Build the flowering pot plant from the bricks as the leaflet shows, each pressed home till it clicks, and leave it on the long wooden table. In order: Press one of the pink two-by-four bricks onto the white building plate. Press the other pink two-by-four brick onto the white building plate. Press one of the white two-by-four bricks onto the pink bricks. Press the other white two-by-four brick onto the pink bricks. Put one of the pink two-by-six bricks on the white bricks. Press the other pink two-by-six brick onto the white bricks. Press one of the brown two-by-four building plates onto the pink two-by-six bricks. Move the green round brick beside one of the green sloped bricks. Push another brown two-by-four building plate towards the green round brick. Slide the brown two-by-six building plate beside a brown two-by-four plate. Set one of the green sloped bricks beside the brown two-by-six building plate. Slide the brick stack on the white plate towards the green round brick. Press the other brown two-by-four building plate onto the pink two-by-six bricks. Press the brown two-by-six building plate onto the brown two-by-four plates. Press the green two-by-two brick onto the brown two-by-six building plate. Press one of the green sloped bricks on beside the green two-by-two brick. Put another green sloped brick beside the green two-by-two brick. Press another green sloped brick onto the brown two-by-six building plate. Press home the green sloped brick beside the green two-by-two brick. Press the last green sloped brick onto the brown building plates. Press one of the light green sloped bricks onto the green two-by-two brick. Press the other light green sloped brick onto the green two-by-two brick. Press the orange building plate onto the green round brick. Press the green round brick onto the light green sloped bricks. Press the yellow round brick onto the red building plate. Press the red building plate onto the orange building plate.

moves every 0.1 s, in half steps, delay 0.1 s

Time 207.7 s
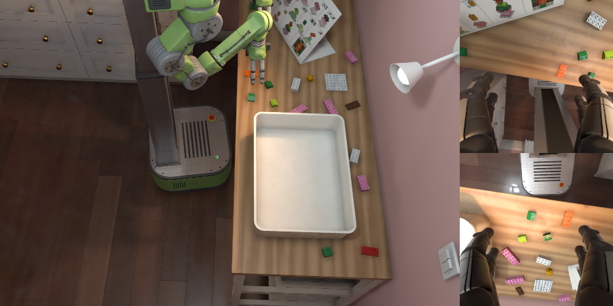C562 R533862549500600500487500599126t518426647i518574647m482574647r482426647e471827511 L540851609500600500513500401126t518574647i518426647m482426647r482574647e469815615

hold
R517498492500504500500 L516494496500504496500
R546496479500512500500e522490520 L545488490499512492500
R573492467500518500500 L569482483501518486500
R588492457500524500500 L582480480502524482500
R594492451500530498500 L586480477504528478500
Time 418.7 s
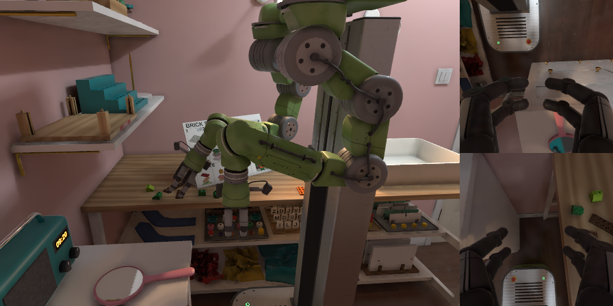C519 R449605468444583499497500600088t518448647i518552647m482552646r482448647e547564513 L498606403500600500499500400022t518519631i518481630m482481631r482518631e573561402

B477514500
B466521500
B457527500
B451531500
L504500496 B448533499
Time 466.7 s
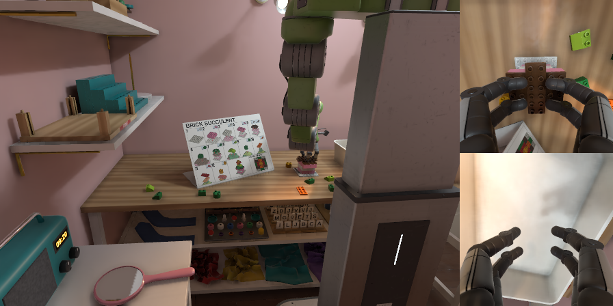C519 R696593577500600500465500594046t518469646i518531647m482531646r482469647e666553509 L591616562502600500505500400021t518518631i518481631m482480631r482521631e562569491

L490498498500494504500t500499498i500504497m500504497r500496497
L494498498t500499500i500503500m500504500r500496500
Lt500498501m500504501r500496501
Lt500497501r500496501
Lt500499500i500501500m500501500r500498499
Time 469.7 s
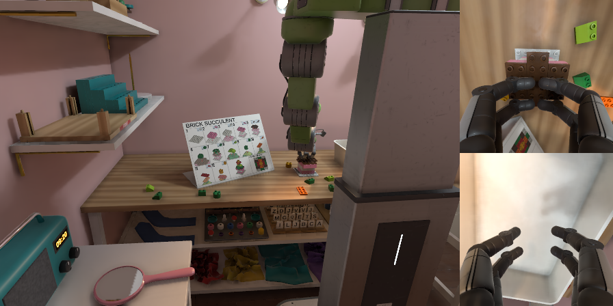C519 R696593577500600500465500594046t518469646i518531647m482531646r482469647e666553510 L587617562500600500509500400004t518510631i518490631m482491631r482510631e561570491

L498506498
L498506498
L498510498
L498516498
L498524496
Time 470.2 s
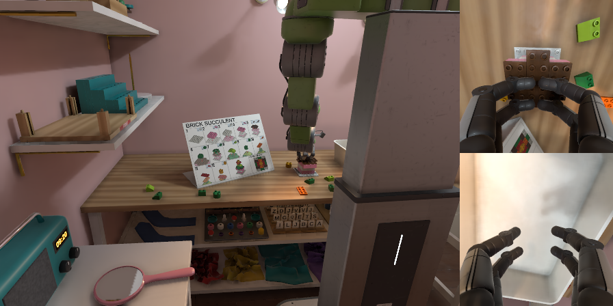C519 R696593577500600500465500594046t518469646i518531647m482531646r482469647e666553510 L586618562500600500509500400003t518510630i518491630m482491630r482509630e560570490

L498530496m500499501
L498536496r500501502
L498540494t500501503i500498503m500498503
L496542494m500497503
L496538494t500502504i500497504m500496504r500502504
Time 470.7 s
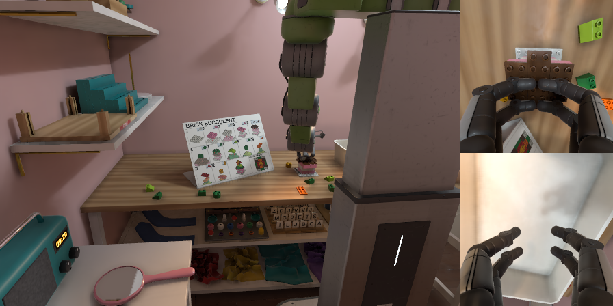C519 R696592576500600500465500594046t518469646i518531647m482531646r482469647e666553510 L586619562501600502509502400001t518509628i518492628m482492628r482509628e560570491

L496530494t500502505i500496505r500502505
L496518494m500495505r500503505
L498508494t500503506i500495505r500503506
L498498494t500504505r500504505
L498490494i500495504m500496504
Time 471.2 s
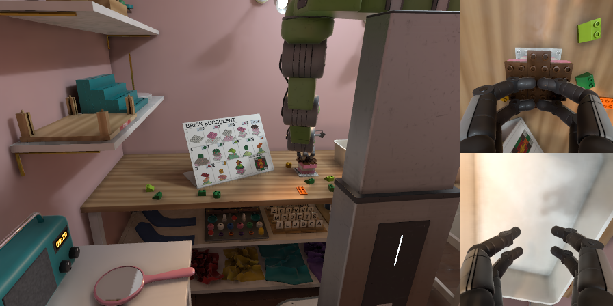C519 R696593577500600500465500594046t518469646i518531647m482531646r482469647e666553510 L586618562500600500509500400002t518509631i518491631m482490631r482509631e560570491

L498486494500500500500t500504503r500504503
L498488494t500502501i500500499m500501499r500501500
Lt500499497i500502497m500502497r500499497
Lt500498497i500503497m500503497r500498497
hold
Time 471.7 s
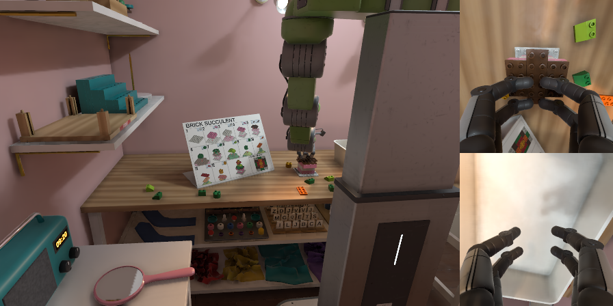C519 R696593577500600500465500594046t518469646i518531647m482531646r482469647e666553510 L586616561500600500509500400007t518512632i518488632m482489632r482511632e560570490

Lt500499499r500499499
L498508498
L498514498
L498518498
L498518498500498500500
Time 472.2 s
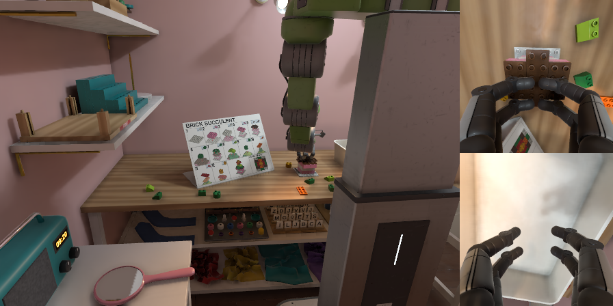C519 R696593577500600500465500594046t518469646i518531647m482531646r482469647e666553510 L586618562500600500509500400004t518510630i518490630m482490630r482510630e560570490

L498522496
L498528496m500499501
L498534496t500501502i500499502r500501502
L498540494
Li500498503m500497503
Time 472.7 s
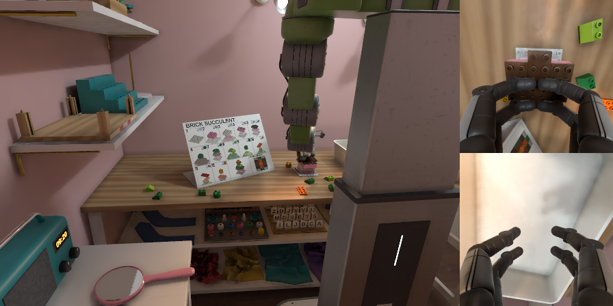C519 R696592576500600500465500594046t518469646i518531647m482531646r482469647e666553510 L587619562501600501510501401001t518509628i518492628m482492628r482509628e560570491

Lt500502504i500497504m500497504r500502504
L496528494r500502505
L498518492t500503505i500496505m500496505r500503505
L498506494t500503505r500503506
L498496494t500504506i500495505m500495505r500504506
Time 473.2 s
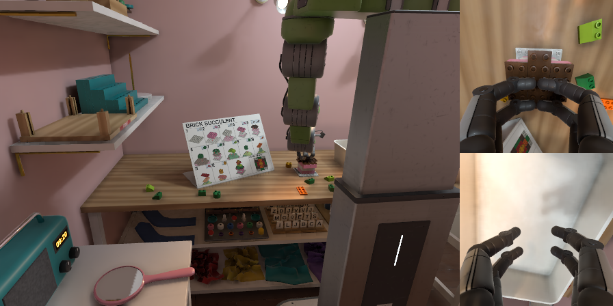C519 R696593577500600500465500594046t518469646i518531647m482531646r482469647e666553510 L587619562501600501510501401001t518508629i518492629m482492629r482508629e560570491

L498490494t500504504
L498486492
L498488494i500500499m500500499r500503501
Lt500499497i500502497m500502497r500499497
Lt500498497i500503497
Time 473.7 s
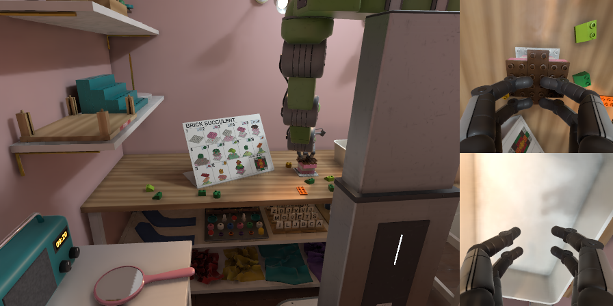C519 R696593577500600500465500594046t518469646i518531647m482531646r482469647e666553510 L586616562500600500510500400008t518512633i518488632m482488632r482512634e560570491

L498498498m500502498r500498497
Lt500499499
L498494498
L496470496
L490442494
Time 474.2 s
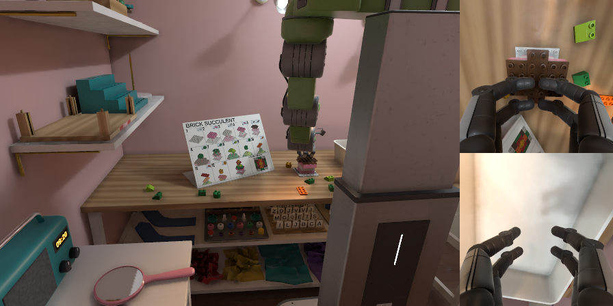C519 R696593577500600500465500594046t518469646i518531647m482531646r482469647e666553510 L586615562500600500510500400004t518510631i518490631m482490630r482510631e560569491

L480422490
L474416486
L474430486
L478452488
L486476492
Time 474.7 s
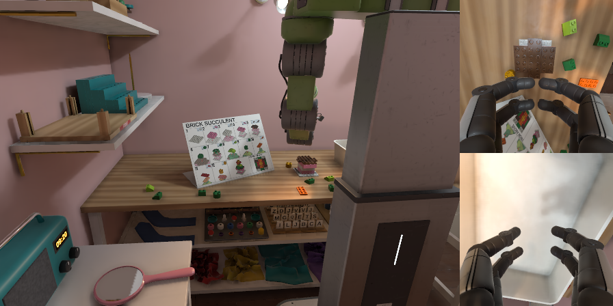C519 R696593577500600500465500594046t518469646i518531647m482531646r482469647e666553510 L581596559500600500510500400004t518510631i518490631m482490630r482510631e558561490

L496490496
hold
hold
hold
hold
L496500496
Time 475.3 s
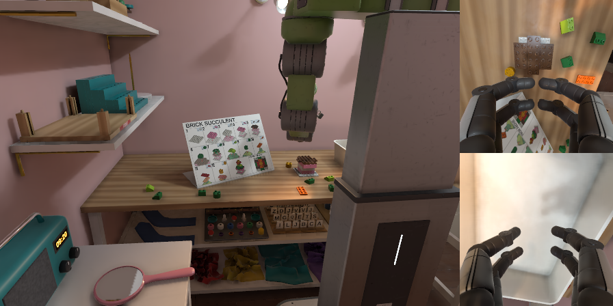C519 R696593577500600500465500594046t518469646i518531647m482531646r482469647e666553510 L580594559500600500510500400004t518510631i518490631m482490630r482510631e558560490

hold
L498500496
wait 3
Lt500502502i500498502m500498502r500502502
Lt500513511i500484512m500484512r500515512
Lt500536518i500461518m500461518r500539518
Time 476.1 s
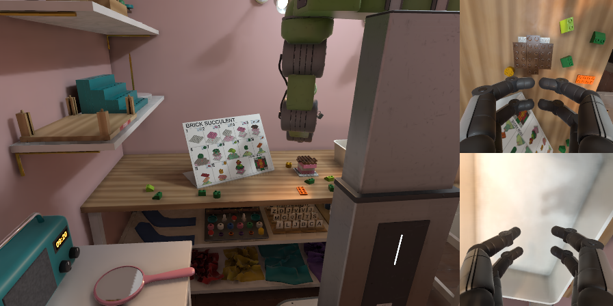C519 R696593577500600500465500594046t518469646i518531647m482531646r482469647e666553510 L580595558500600500510500400007t518512632i518489632m482489632r482511632e558560490

Lt500550514i500448514m500448514r500552514
Lt500547504i500453504m500453504r500547504
Lt500527498
Lt500512498i500487497m500487497r500513497
Lt500505499
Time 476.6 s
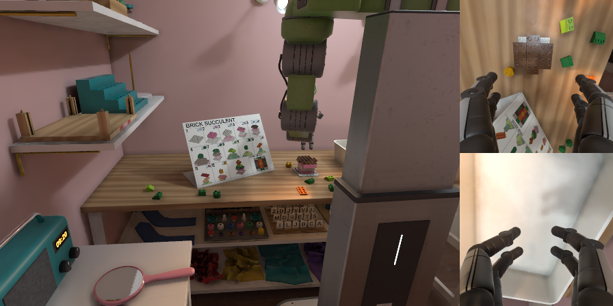C519 R696593577500600500465500594046t518469646i518531647m482531646r482469647e666553510 L580595559500600500510500400126t518571647i518428647m482428647r482572648e558560490

Lt500502500
Lt500502500
B500498499
Lt500500499 B502492499
Lt500499500 B504483499
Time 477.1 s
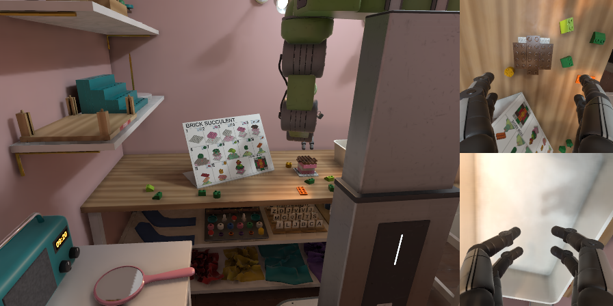C519 R697593577500600500466500594046t518469646i518531647m482531646r482469647e666553509 L581595559500600500510500400126t518575647i518426647m482426647r482574647e559560490

B505474499
B506466498
B508459498
B510453498
B511448497
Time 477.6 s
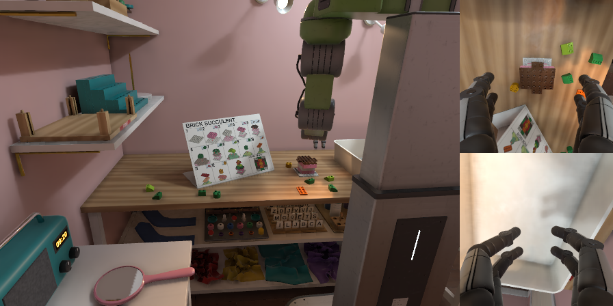C519 R714593582500600500466500594046t518469646i518531647m482531646r482469647e681553514 L598595564500600500509500400126t518574647i518426647m482426647r482574647e573560495

B511444497
B512441497
B512440497
B512440497
B512442497
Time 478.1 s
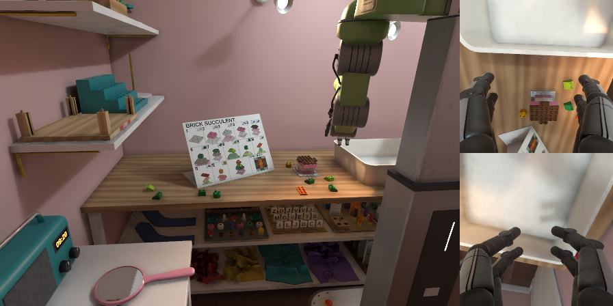C519 R746593590500600500467500594046t518469646i518531647m482531646r482469647e711553522 L630595573500600500508500400126t518574647i518426647m482426647r482574647e603560504

B512445497
B511449498
B509454498
B508460498
B506467498
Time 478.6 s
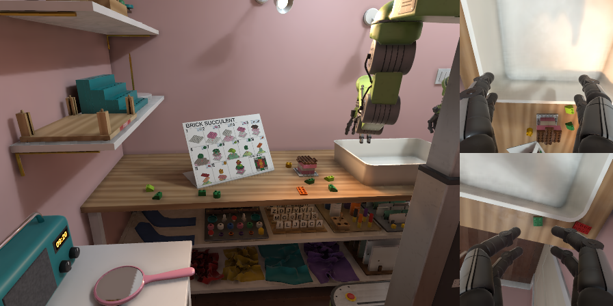C519 R775593597500600500468500595046t518469646i518531647m482531646r482469647e740553529 L658595581500600500507500400126t518574647i518426647m482426647r482574647e632560513

B505476499
B503485499
B502493500
hold
hold
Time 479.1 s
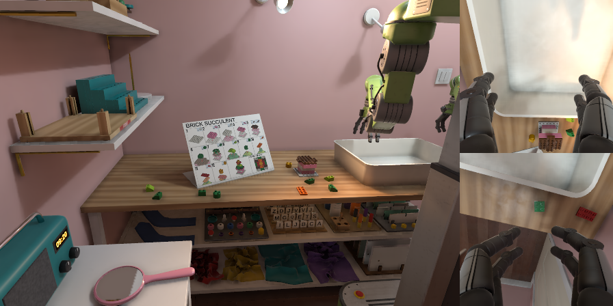C519 R784593599500600500468500595046t518469646i518531647m482531646r482469647e752553532 L668595584500600500507500400126t518574647i518426647m482426647r482574647e643560516

hold
hold
hold
hold
hold
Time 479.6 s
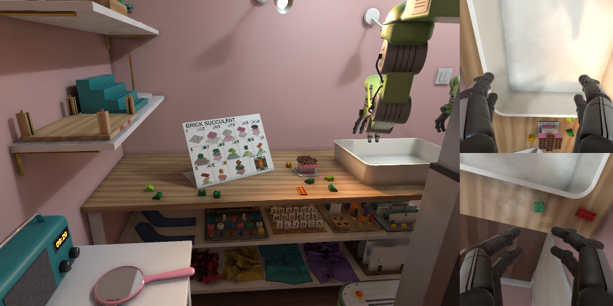C519 R784593599500600500468500595046t518469646i518531647m482531646r482469647e752553532 L668595584500600500507500400126t518574647i518426647m482426647r482574647e643560516

hold
R492534498 Lt500498500i500502500m500502500r500498500
R490574500 Lt500492500i500508500m500508500r500492500
R490604502 Lt500489500i500511500m500512500r500489500
R488610502 Lt500490499i500511499m500511499r500490499
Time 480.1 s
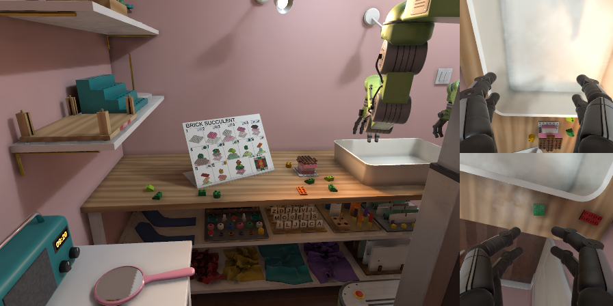C519 R783603599500600499468501595046t518469646i518531647m482531646r482469647e751557532 L667595584500600500507500400121t518568647i518432647m482432647r482568647e643560516

R488594500 Lt500492499i500510499m500511499r500490499
R490566500 Lt500494500i500511500m500512500r500489500
R492534500 Lt500495500i500512500m500513500r500488500
Lt500494500i500512500m500513500r500488500
Lt500493500i500512500m500513500r500489500
